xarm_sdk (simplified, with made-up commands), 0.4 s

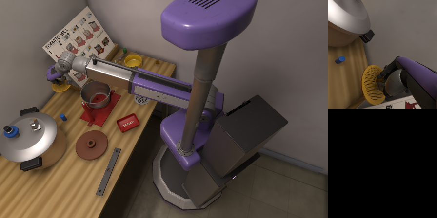R 607 535 207, 31 -13 -94, 41 91 1, 2, tips 15 39 121, 24 58 122, 6 54 122, -8 28 64, -17 31 56. Base. Camera -299 478 1069, 45 -31 -84, -55 -84 2
arm.set_servo_cartesian([606.9, 534.5, 207.5, 179.6, 20.0, 155.9])
arm.set_gripper_position(17)
arm.move_thumb(14.7, 39.4, 121.2)
arm.move_index(24.1, 58.5, 121.9)
arm.move_middle(6.2, 54.2, 122.2)
arm.move_ring(-7.8, 28.4, 64.2)
arm.move_little(-16.9, 30.8, 56.2)
base.move(0.0, 0.0, 0.0)

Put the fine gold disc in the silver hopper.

arm.set_servo_cartesian([603.2, 516.4, 243.6, 180.2, 20.0, 150.6])
arm.set_gripper_position(0)
arm.move_thumb(16.7, 52.3, 116.2)
arm.move_index(22.1, 49.8, 119.1)
arm.move_middle(5.8, 49.8, 120.1)
arm.move_ring(-8.2, 28.5, 63.4)
arm.move_little(-16.7, 30.3, 57.4)
base.move(0.2, 0.0, 0.0)
